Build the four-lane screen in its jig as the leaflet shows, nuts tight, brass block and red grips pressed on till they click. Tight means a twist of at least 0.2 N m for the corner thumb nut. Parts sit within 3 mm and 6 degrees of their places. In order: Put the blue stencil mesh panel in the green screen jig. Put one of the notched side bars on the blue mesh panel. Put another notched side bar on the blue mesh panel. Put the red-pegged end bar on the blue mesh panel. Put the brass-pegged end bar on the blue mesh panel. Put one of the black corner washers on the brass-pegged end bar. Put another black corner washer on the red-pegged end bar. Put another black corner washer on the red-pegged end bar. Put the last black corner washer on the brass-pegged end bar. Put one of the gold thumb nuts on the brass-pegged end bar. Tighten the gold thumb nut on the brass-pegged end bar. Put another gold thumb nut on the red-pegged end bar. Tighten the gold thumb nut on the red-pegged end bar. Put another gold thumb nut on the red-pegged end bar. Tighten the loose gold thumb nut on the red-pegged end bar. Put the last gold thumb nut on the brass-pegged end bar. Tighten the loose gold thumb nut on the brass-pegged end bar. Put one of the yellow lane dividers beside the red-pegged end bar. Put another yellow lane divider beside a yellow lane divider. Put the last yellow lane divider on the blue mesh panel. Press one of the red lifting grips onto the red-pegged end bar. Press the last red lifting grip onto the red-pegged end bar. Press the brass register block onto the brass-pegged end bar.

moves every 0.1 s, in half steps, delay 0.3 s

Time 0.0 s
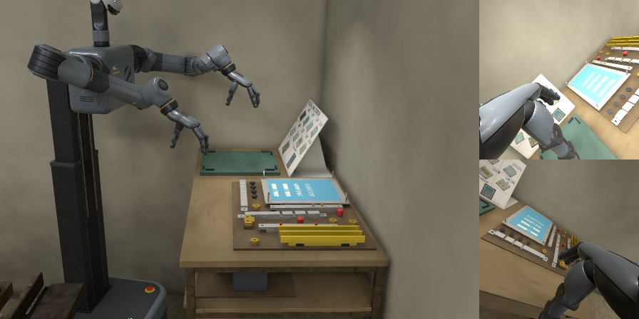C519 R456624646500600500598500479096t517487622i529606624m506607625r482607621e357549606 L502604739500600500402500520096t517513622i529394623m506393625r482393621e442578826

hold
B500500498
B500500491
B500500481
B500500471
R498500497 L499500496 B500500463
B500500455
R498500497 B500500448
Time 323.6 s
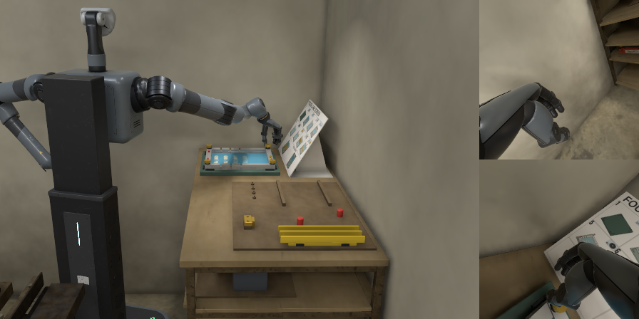C519 R541668813499600501585500552040t519518624i526574624m506574625r487540567e484610717 L322708760500600501476501403030t517476624i526430625m506430625r487459566e252597733

R514502473500494500500t496500500
R506504469500494500500t495497500
R497504467500494500500t494493500
R484504474500492500500t494489501
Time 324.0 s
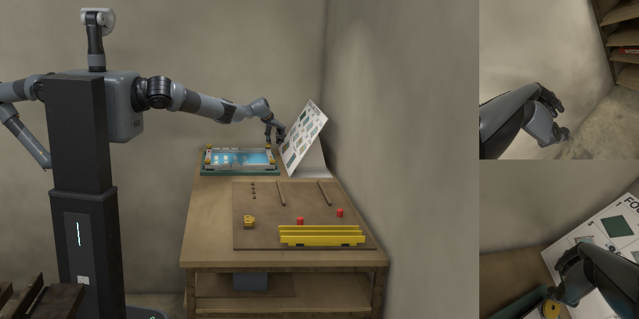C519 R545667812500600500583500556033t520525623i526574624m506574625r487540567e484609718 L322708760501600501476501403030t517476624i526430625m506430625r487459566e252597733

R476504483500492500500t496487501
R471502492500494500500t499487501
R467502503500494500500t501491501
R472500512500492500500t502495500 L497500500
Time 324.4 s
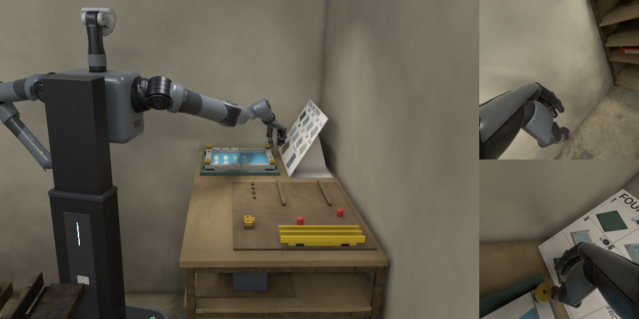C519 R545668806500600501580500560033t514525623i526574624m506574625r487540567e488609709 L323707760500600501476501403030t517476624i526430625m506430625r487459566e252597733

R481502518498494501500t503500500
R488500520498494501500t503505500 L500500500
R496500521500494500500t502506500
R503500520500494500500 L501500502
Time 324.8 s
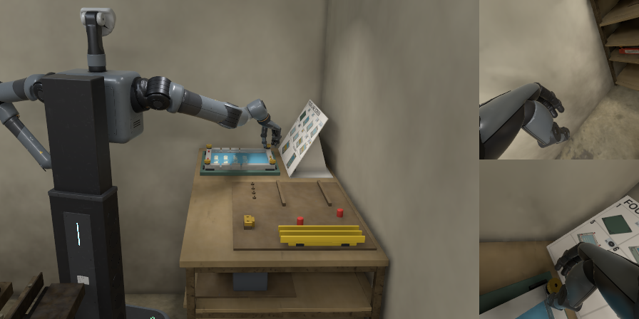C519 R539668807500600501577500564044t514513624i526574624m506574625r487540567e489610706 L322707760500600501476501403030t517476624i526430625m506430625r487459566e252597733

R512500518500494500500t501505500
R518500516500494500500t500506500
R522500511502494499500t500505500
R525500503502494499500t499505499
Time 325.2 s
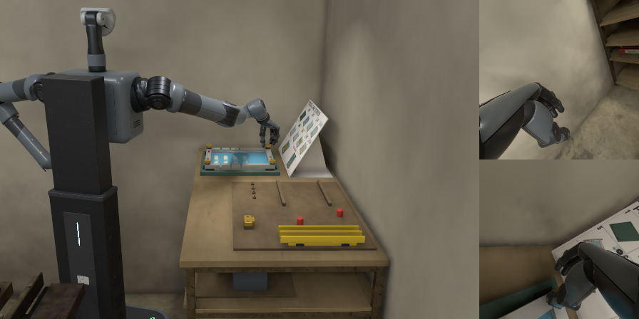C519 R538668812499600500574500567041t517516624i526574624m506574625r487540567e487610711 L322708760500600501476501403030t517476624i526430625m506430625r487459566e252597733

R525500493500494500500t498504499
R523500484500494500500
R517500479500494500500t496500500
R510502471499494498500t495497500
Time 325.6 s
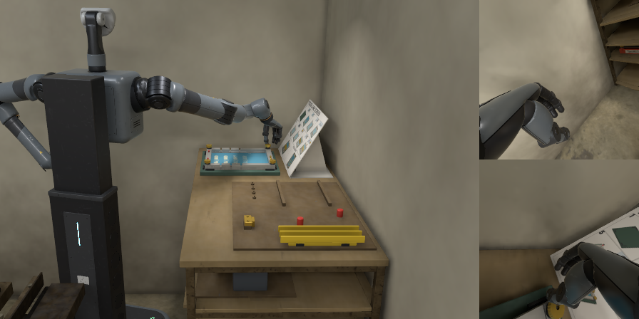C519 R542668814499600501570500571035t520522623i526574624m506574625r487540567e484609717 L322708760500600501476501403030t517476624i526430625m506430625r487459566e252597733

R500504472500494500500t495494501
R490504472500494500500t496491501
R480504478498494501500t497488502
R473504486498494501500t500487502e515496470
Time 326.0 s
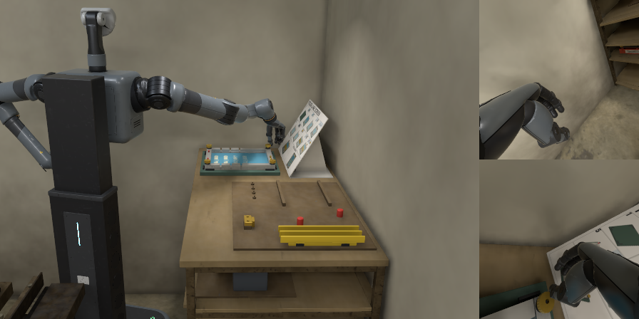C519 R545667810500600501568499574028t516529622i526574624m506574625r487540567e487609712 L322708760500600501476501403030t517476624i526430625m506430625r487459566e252597733

R470502498500492500500t501489501
R469500506500492500500t503493501 L497500500
R477500513500494500500t503497500
R484500518501494502500t504501500
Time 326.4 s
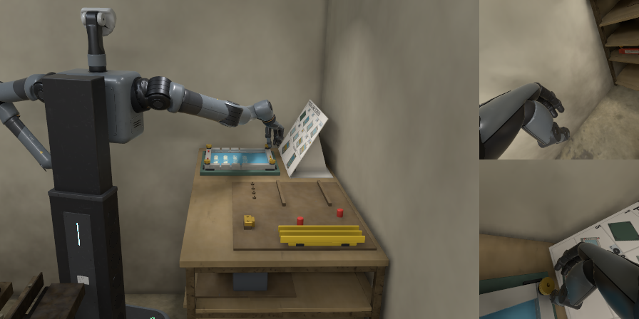C519 R542668806500600500565500576039t513518624i526574624m506574625r487540567e490608706 L323707760500600501476501403030t517476624i526430625m506430625r487459566e252597733

R491500520501494502500t502505500
R497500522500494500500t502506500
R506500521t501507499 L501500502
R515500519500496500500t500507499
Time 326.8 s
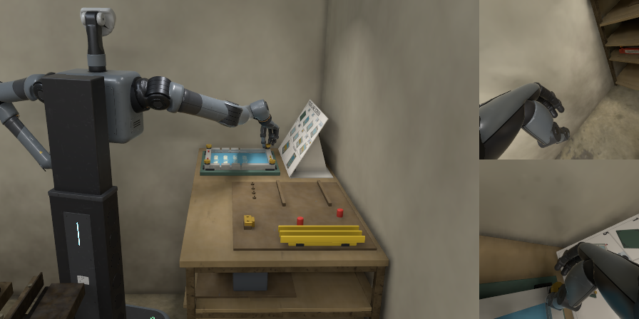C519 R537668810499600501560500580044t517513624i526574624m506574625r487540567e489609707 L322707760500600501476501403030t517476624i526430625m506430625r487459566e252597733

R520500515500494500500t499507499
R523500510500492500500t498506499
R524500499499494498500t497504500 L502500499
R523502490499494498500
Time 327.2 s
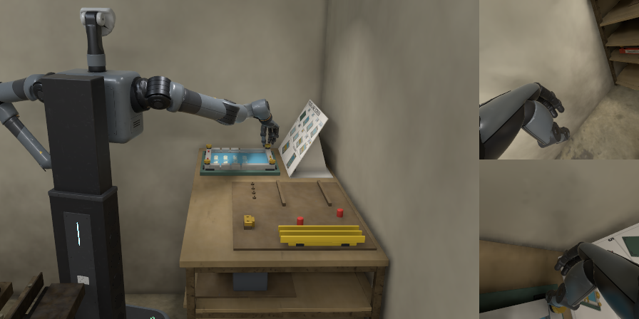C519 R538668815499600501557500582040t519518624i526574624m506574625r487540567e487608712 L322707760500600501476501403030t517476624i526430625m506430625r487459566e252597733

R518502481502494499500t497499500
R513502474500494500500t496497500
R506502472500494500500t496494501
R496504472500494500500t496490501
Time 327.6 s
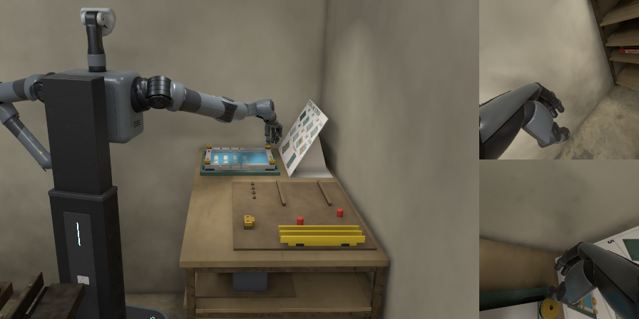C519 R542668815500600500553500585032t519525623i526574624m506574625r487540567e485607717 L322708760500600501476501403030t517476624i526430625m506430625r487459566e252597733

R487504474500494500500t498488502
R478504479498494501500t500485502
R473502488498494501500t501487501
R468500502501492502500t503492500
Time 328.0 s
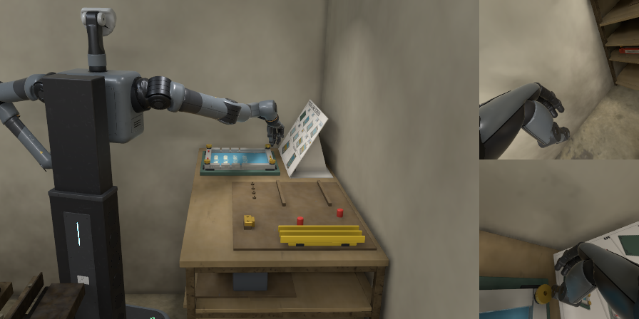C519 R544668809500600501550499587029t514528622i526574624m506574625r487540567e488607711 L322708760500600501476501403030t517476624i526430625m506430625r487459566e252597733

R473500508500492500500t503497500 L497500500
R478500515500494500500t503500500
R486500518500494500500t501505500 L500500500
R493500521500494500500t500507500
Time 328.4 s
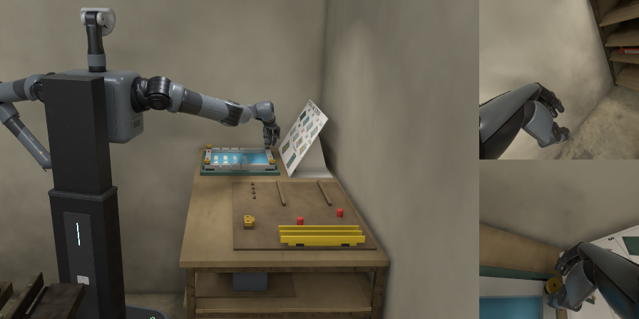C519 R538668808500600501545500589044t515513624i526574624m506574625r487540567e490608705 L322707760500600501476501403030t517476624i526430625m506430625r487459566e252597733

R500500523500494500500t500508500
R509500521500494500500t500508500 L501500502
R518500519500494500500t499509499
R524500514500494500500t499508499
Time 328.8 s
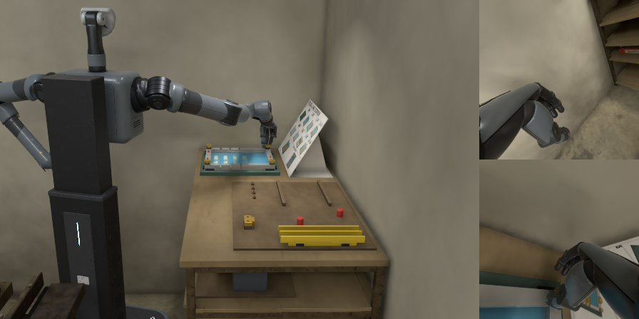C519 R535668812500600500541500591043t517514624i526574624m506574625r487540567e489608708 L322707760500600501476501403030t517476624i526430625m506430625r487459566e252597733

R525500506500494500500t498506499
R526500494502494499500t497502499
R522500485502494499500t497499500
R514500479500494500500t497497500
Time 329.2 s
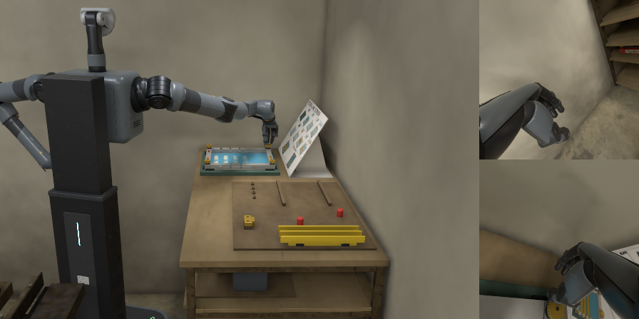C519 R538668816499600500536500593034t519523623i526574624m506574625r487540567e485607717 L322708760500600501476501403030t517476624i526430625m506430625r487459566e252597733

R509502475499494498500t497494501
R502504473499494498500t498491501
R493504472498494501500t499488502
R483504472498494501500t500485502
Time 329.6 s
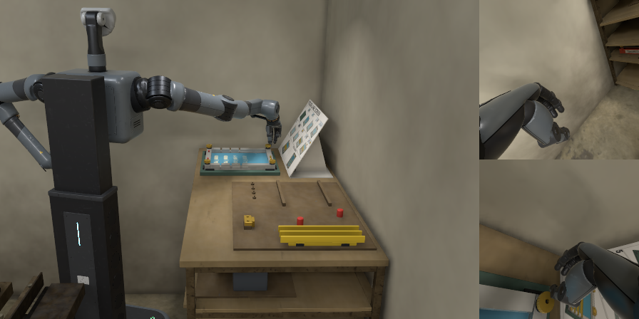C519 R542668814500600501532499595028t517529622i526574624m506574625r487540567e484606718 L322708760500600501476501403030t517476624i526430625m506430625r487459566e252597733

R475502481500494500500t502485502
R471500492501494502500t504490501
R477500500t504495501e508498488
R490502503498498501500t502502500e503492498
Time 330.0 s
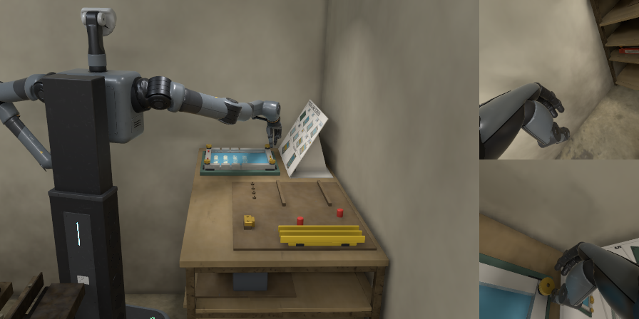C519 R541668808500600500528500596038t513520623i526574624m506574625r487540567e488607711 L323707760500600501476501403030t517476624i526430625m506430625r487459566e252597733

R498500501t500506500e501496502 L500500500
R502498499500500500500
Rt500506499
R502498499t500507499 L500500500
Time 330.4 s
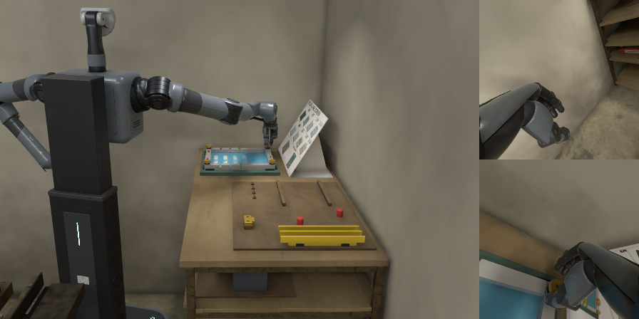C519 R537668808500600500525500597044t517514624i526574624m506574625r487540567e490607707 L322708760500600501476501403030t517476624i526430625m506430625r487459566e252597733

hold
R501500502t499507499
Rt499507499
Rt499507499
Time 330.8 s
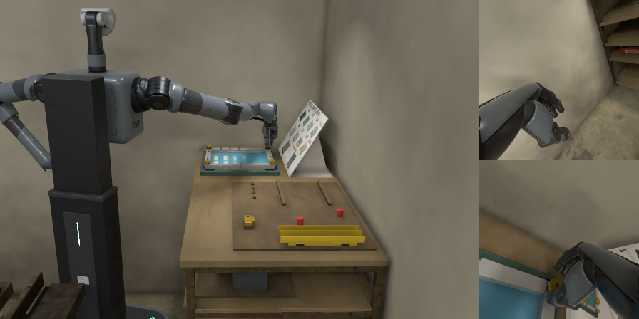C519 R537668808500600500526500597041t517517624i526574624m506574625r487540567e490607707 L322707760500600501476501403030t517476624i526430625m506430625r487459566e252597733

R495498504t499507499
R488498507t499507499
R486498514
R486500521t501507499
R491500527t502508499
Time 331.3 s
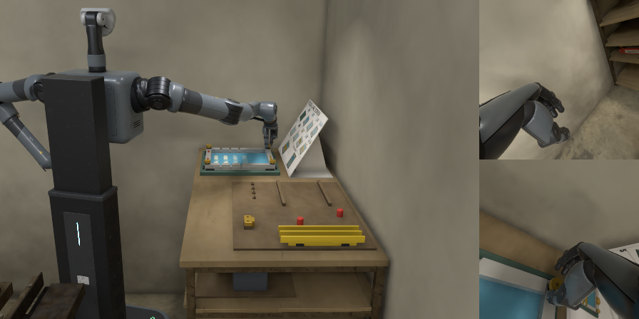C519 R537668808500600500526500597039t517518624i526574624m506574625r487540567e490607706 L322707760500600501476501403030t517476624i526430625m506430625r487459566e252597733

R499500531
R508500529t500510499
R517500522t499509499
R523500510t498504500
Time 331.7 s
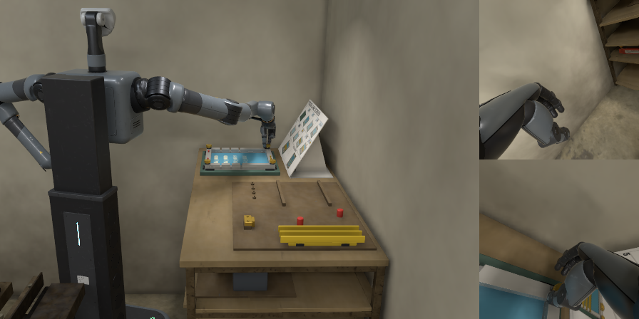C519 R534668811500600500526500597041t517516624i526574624m506574625r487540567e489607709 L322707760500600501476501403030t517476624i526430625m506430625r487459566e252597733

R522500503t499500500
R522500495t498497501
R518500488t498495501
R516502482t498493501
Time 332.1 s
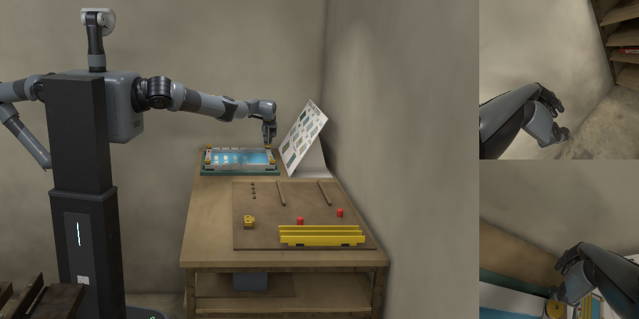C519 R537668816499600500525500597030t518527623i526574624m506574625r487540567e485606718 L322708760500600501476501403030t517476624i526430625m506430625r487459566e252597733

R514504476t498491501
R506504472t498489501
R499504470t498485502
R491504469t499481502
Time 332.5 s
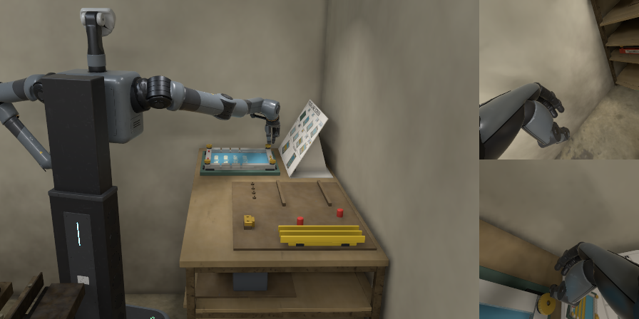C519 R541668815500600500525500597029t518529623i526574624m506574625r487540567e483605720 L322708760501600501476501403030t517476624i526430625m506430625r487459566e252597733

R480504478t501480502
R474502490t503487500
R476500496t502500500
R477500506t501506500
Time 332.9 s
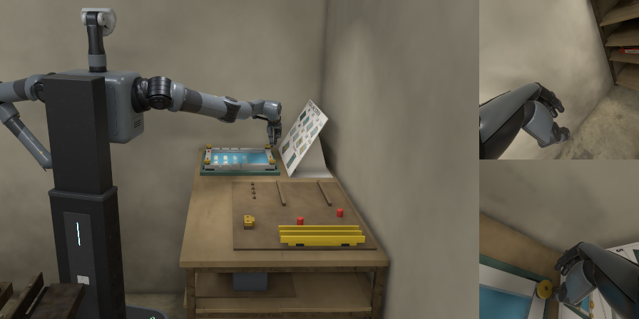C519 R542668809500600500526500597035t513522623i526574624m506574625r487540567e488606712 L322708760500600501476501403030t517476624i526430625m506430625r487459566e252597733

R480500513t501508500 L500500500
R484500515
R488500520t501506500
R496500524t501507499
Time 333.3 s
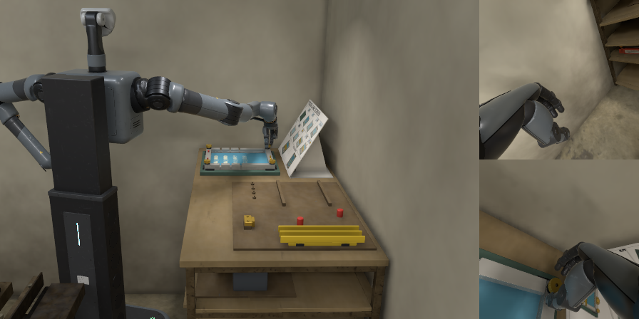C519 R537668808500600500526500597044t516514624i526574624m506574625r487540567e490607706 L322708760500600501476501403030t517476624i526430625m506430625r487459566e252597733

R504500528t501509499
R511500524t500509499
R521500517t499508499
R526500507
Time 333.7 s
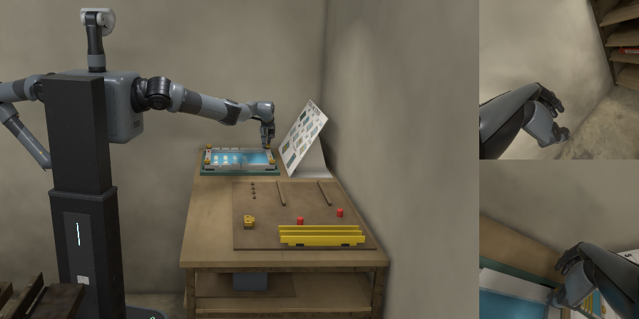C519 R534669812500600500526500597042t518515624i526574624m506574625r487540567e487608712 L322707760500600501476501403030t517476624i526430625m506430625r487459566e252597733

R526500500t498502500
R522500493t497499500
R520500484t496497501 L503500500
R520502477t496494501
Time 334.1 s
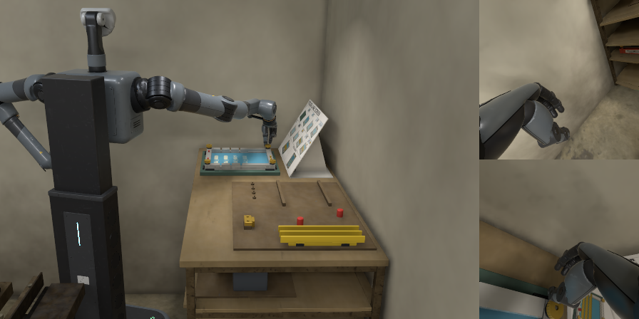C519 R537669816499600500525500597033t519524623i526574624m506574625r487540567e484606719 L322708760500600501476501403030t517476624i526430625m506430625r487459566e252597733

R514502473t496492501
R505504471t497488501
R495504471t498486502
R484504477t500484502e522502454
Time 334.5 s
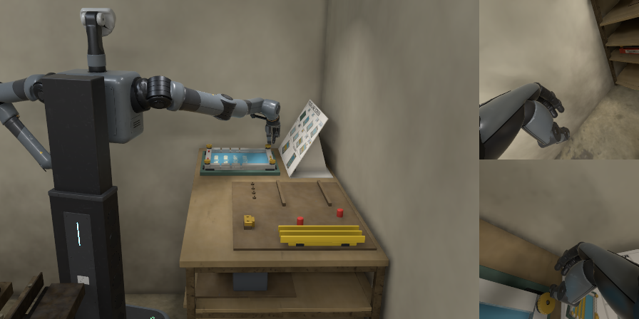C519 R541668814500600500526500597028t518529622i526574624m506574625r487540567e484605720 L322708760500600501476501403030t517476624i526430625m506430625r487459566e252597733

R478502485t502488501
R475500494t503493500 L497500500
R476500501t502502500 L497500500
R478500507t502506500
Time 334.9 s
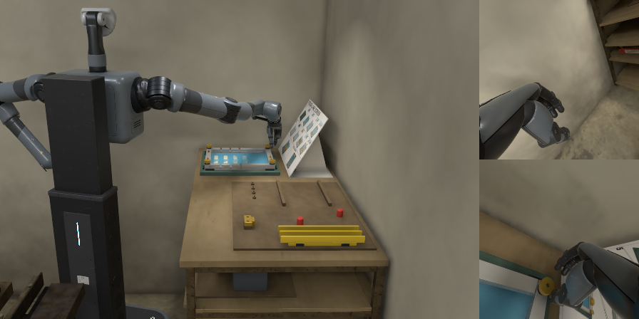C519 R541669808500600500526500597039t513518624i526574624m506574625r487540567e488606711 L323707760500600501476501403030t517476624i526430625m506430625r487459566e252597733

R482500512
R487500516t501506500
R492500522t501506499
R499500524t500506499
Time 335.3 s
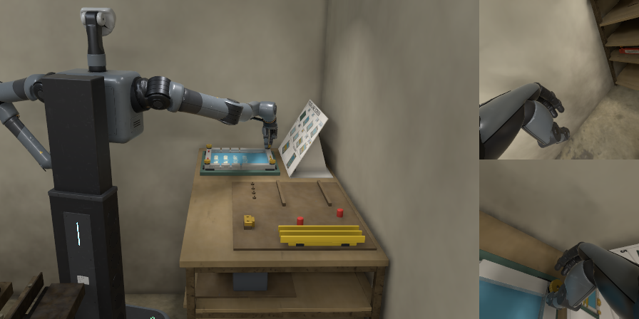C519 R536669808500600500526500597043t516514624i526574624m506574625r487540567e490607707 L322707760500600501476501403030t517476624i526430625m506430625r487459566e252597733

R507500525
R511490520t499505499 L503500500
R504474515
R502472493500488500500t499501500
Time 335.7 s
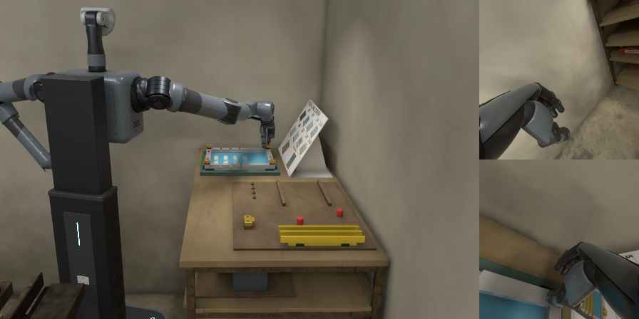C519 R534669813500600500526500597040t518518624i526574624m506574625r487540567e488607711 L322707760500600501476501403030t517476624i526430625m506430625r487459566e252597733

R504484466500468500500t499498501
R507498448500456500500
R508498445501454502500t500498500
R505500461501466502500t500499500
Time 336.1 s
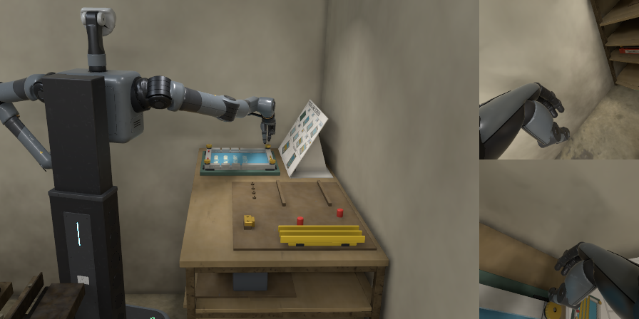C519 R535665815500600500522500598035t517522623i526574624m506574625r487540567e487605715 L322708760500600501476501403030t517476624i526430625m506430625r487459566e252597733

R502500483500484500500
R499500496
hold
hold
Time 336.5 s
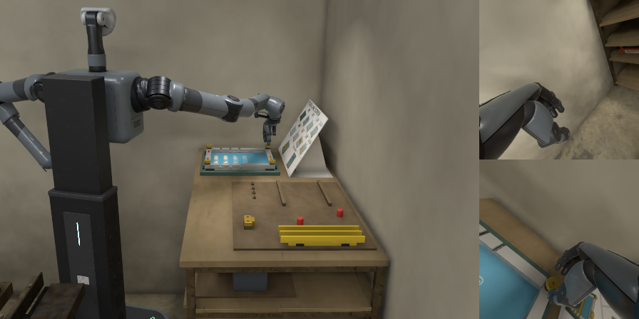C519 R537664805500600501492499600037t517520623i526574624m506574625r487540567e490604709 L323707760500600501476501403030t517476624i526430625m506430625r487459566e252597733

hold
hold
hold
hold
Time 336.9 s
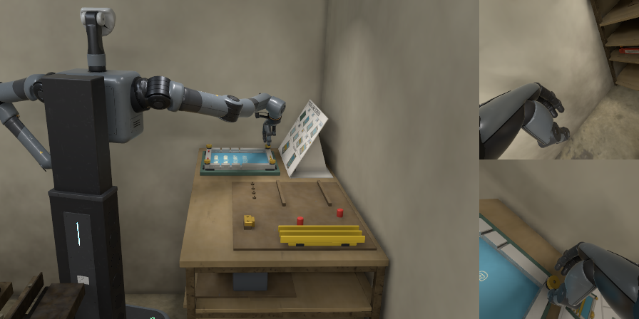C519 R536664804500600500491500600038t517520624i526574624m506574625r487540567e490604709 L322708760500600501476501403030t517476624i526430625m506430625r487459566e252597733

R500502500
hold
hold
R500502500t500501500m500499500
R500516500t500505500i500496500m500495500
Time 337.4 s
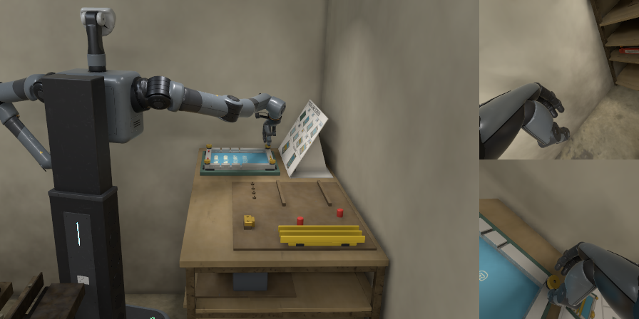C519 R537665804500600500491500600038t517520624i526574624m506574625r487540567e490604710 L322707760500600501476501403030t517476624i526430625m506430625r487459566e252597733

R500528500
R502522499t500505500i500496500m500495500
Rt500504500i500496500m500495500
R500500500t500504500i500496500m500495500
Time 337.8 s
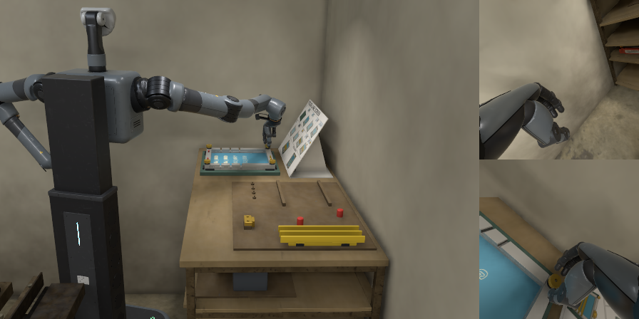C519 R536667804500600500491500600033t517522624i526572625m506571625r487540567e489605710 L322707760500600501476501403030t517476624i526430625m506430625r487459566e252597733

Rt500504500i500496500m500495500
Rt500504500i500496500m500495500
R500500500500504500500t500504500i500499500m500500499
R502500499500522500500t501510498i500496499m500495498r500500499
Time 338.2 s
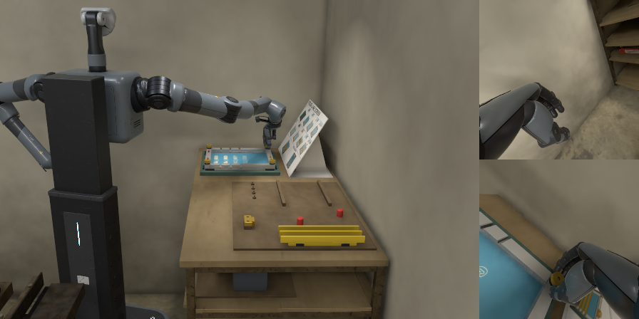C519 R537669804500600500491500600023t517527624i525567625m506565625r487540567e488606711 L322707760500600501476501403030t517476624i526430625m506430625r487459566e252597733

R502500499500544500500t503521493i499491497m500490495r500500497
R499500498500562500500t504529488i499486495m500485494
R497500500500570500500r500500497e506526459
R497498502501578502500i499484495m500485494r500500497
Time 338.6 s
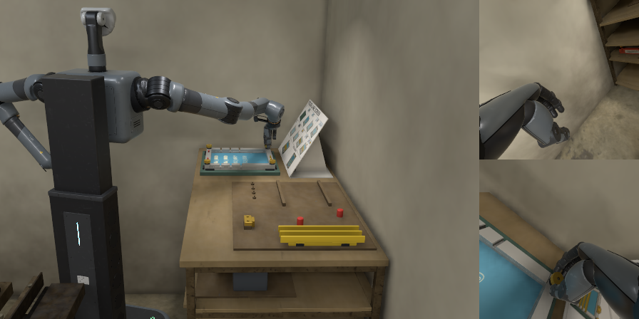C519 R537669804500600500502500600019t516529624i525566625m506564624r487540566e489606709 L322708760500600501476501403030t517476624i526430625m506430625r487459566e252597733

R497498502501586502500r500500497e486534498
R497498502502590499500r500500497
R498498504499590498500
R498498504500590500500r500501497
